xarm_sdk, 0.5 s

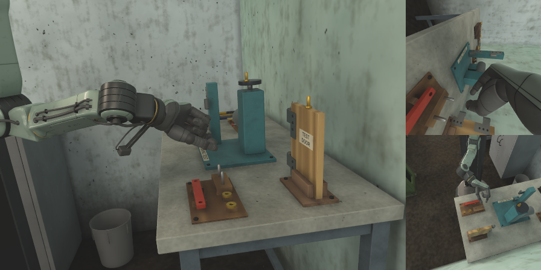R 545 61 110, 80 10 -59, -7 100 7, 6, tips 20 38 149, 21 74 150, 8 53 90, -13 48 80. Camera 627 -657 339, -13 95 -27, 99 11 -8
arm.set_servo_cartesian([545.2, 60.9, 110.3, 173.2, 53.8, 178.5])
arm.set_gripper_position(47)
arm.move_thumb(19.6, 37.7, 148.8)
arm.move_index(21.3, 74.0, 150.1)
arm.move_middle(7.9, 52.5, 90.2)
arm.move_ring(-13.2, 48.0, 80.0)

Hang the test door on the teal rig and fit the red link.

arm.set_servo_cartesian([550.9, 55.7, 82.7, 172.8, 54.9, 177.7])
arm.set_gripper_position(46)
arm.move_thumb(19.8, 38.5, 148.8)
arm.move_index(21.3, 74.3, 150.2)
arm.move_middle(7.8, 51.8, 89.7)
arm.move_ring(-13.2, 47.9, 79.9)
